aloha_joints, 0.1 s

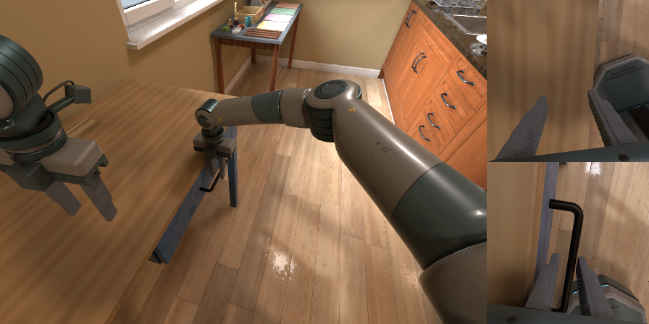R joints 86 2 -112 62 -83 69 83, 690 32 751, 0 0 -100, -39 -92 0, 26. L joints 119 53 -101 142 -72 89 73, 390 251 1018, 3 8 -100, -22 -97 -8, 60. Torso joints 654. Base. Head -6 46. Camera 136 -5 1380, 69 -7 -72, -10 -100 0
[2.070, 0.922, -1.764, 2.471, -1.260, 1.552, 1.278, 0.47, 1.508, 0.037, -1.950, 1.088, -1.451, 1.202, 1.444, 0.20, 0.654, 0.000, 0.000, 0.000, -0.099, 0.798]

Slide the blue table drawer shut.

[2.071, 0.921, -1.763, 2.472, -1.260, 1.552, 1.280, 0.47, 1.511, 0.044, -1.952, 1.104, -1.454, 1.199, 1.450, 0.20, 0.654, 0.000, 0.000, 0.000, -0.099, 0.798]
